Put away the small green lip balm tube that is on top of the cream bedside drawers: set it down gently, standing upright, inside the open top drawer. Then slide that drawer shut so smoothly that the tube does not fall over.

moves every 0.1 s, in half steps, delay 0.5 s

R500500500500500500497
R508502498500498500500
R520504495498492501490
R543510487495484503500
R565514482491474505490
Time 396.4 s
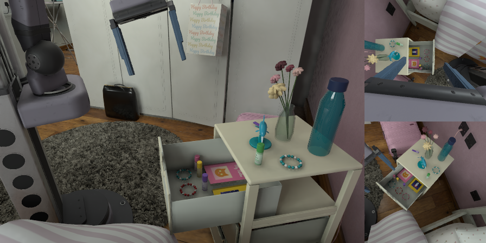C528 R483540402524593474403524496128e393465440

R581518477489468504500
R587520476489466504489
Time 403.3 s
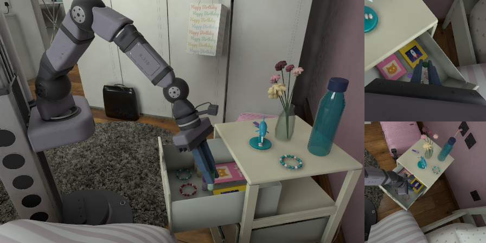C528 R519624384535590475442500419017e441509422

R500510500
R500522500
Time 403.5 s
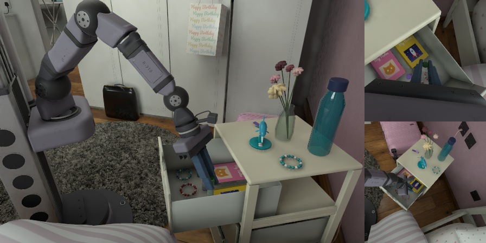C528 R519627384535590475442500419017e442510422

R502534499
R501540497
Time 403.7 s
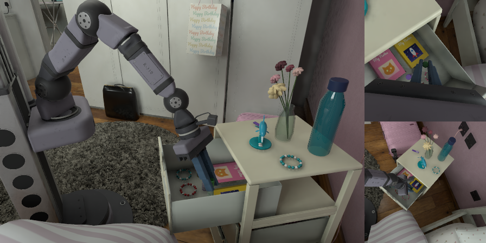C528 R519627384535590474442500419017e442511422

R499532498
R500522500
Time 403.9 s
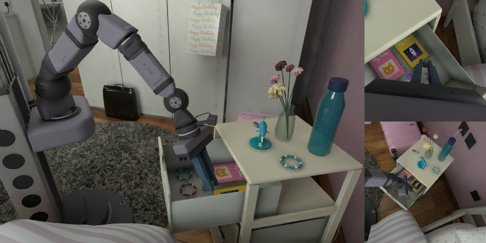C528 R519628384535590474442500419017e443511422

R500514500
R500508500
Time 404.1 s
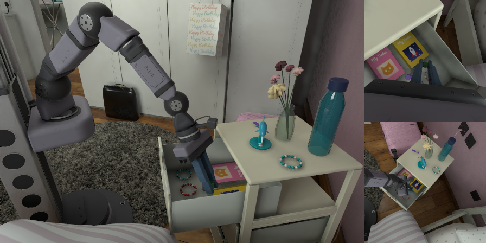C528 R519630384535590474442500419017e443512421

R500504500
R500506500
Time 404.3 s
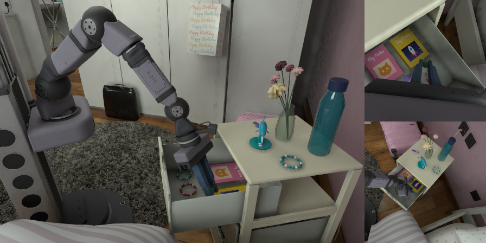C528 R520635384535590474442500419017e446515420

hold
hold
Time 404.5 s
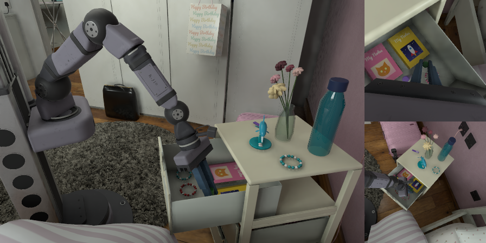C528 R520637384535590474442500419017e446516420

R500504500500500500519
hold
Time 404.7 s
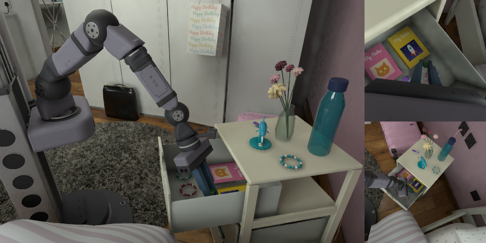C528 R520637384535590474442500419017e447516420

hold
R500500500
R500494500
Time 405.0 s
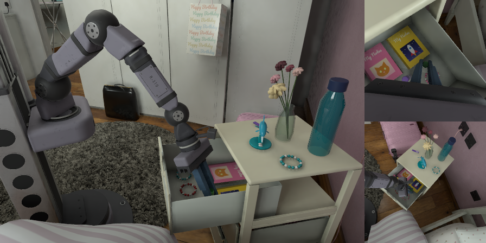C528 R520637384535590474442500419017e447516420

R498480501
R500456500
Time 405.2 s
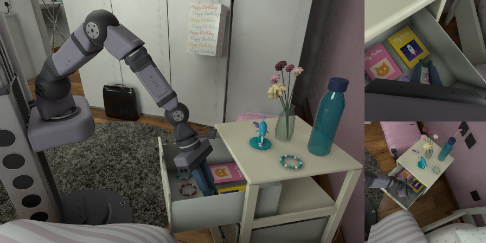C528 R520638384535590474442500419036e447517420

R500428500
R492410502500500500497
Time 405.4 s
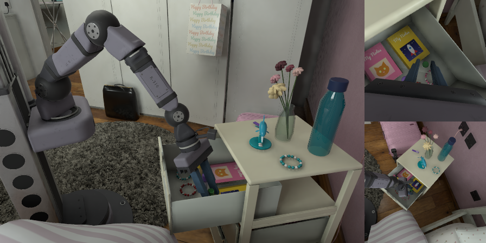C528 R520638384535590474442500419036e447517420

R481404506501500502500
R463412512502502503495
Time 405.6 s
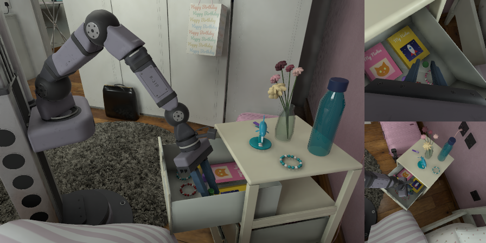C528 R519636384536590474442500419036e446516420

R443422521505502504500
R427436525506502506492
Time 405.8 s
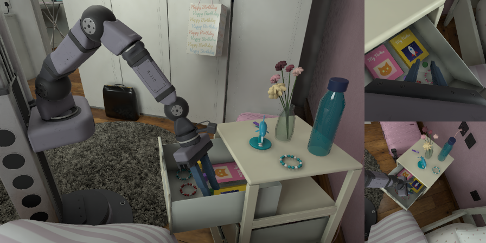C528 R520629384536590474442500419036e443511421

R417448524505504509500
R410464523505504509491
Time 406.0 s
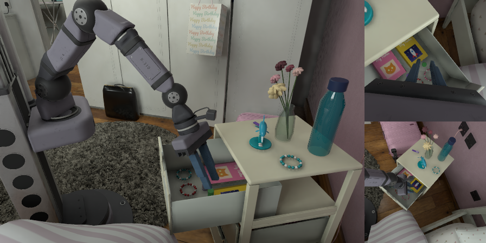C528 R518618385536590474442500419033e437506424

R403480523504504507500
R403492520504504507496
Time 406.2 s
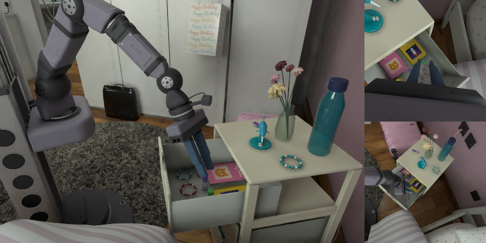C528 R512609387534591475441500419028e430500426

R406498516504502507500
R422500512504502507495
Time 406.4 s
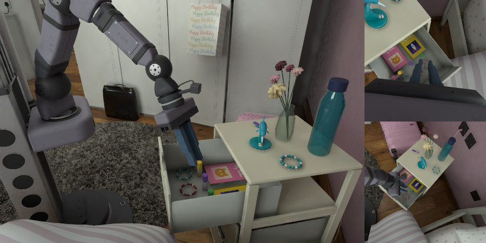C528 R503603390532592477440500420020e421495429

R448500509
R471502505502502503500
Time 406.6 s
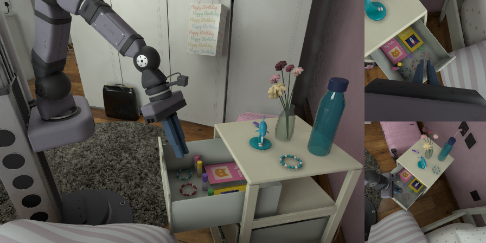C528 R495601391530593477439500420011e417493430

hold
hold
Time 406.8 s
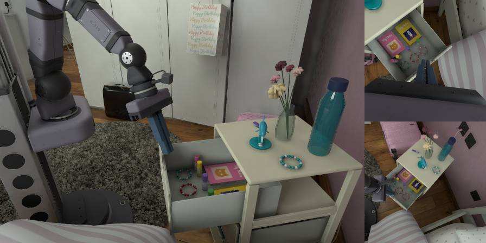C528 R482600394528594479439500421004e406489434

hold
R500514500
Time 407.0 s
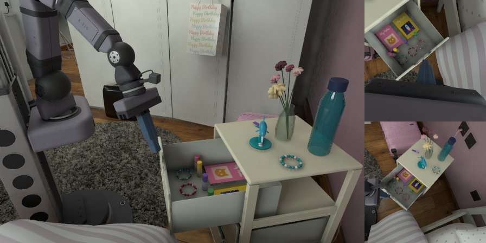C528 R477600395526594479438500421000e403489435

R500530500
R498556501
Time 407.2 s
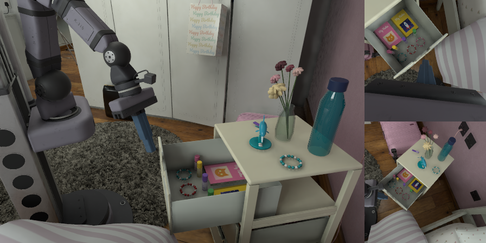C528 R474600395526595480438500422000e400488436

R499576503
R504582503
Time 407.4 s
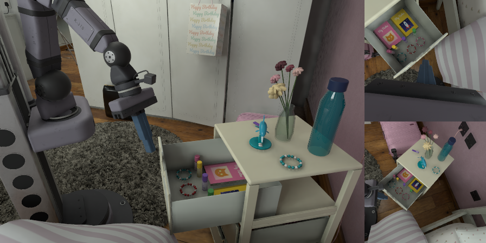C528 R474600395525595480438500422000e400488436

R508572502
R515544503
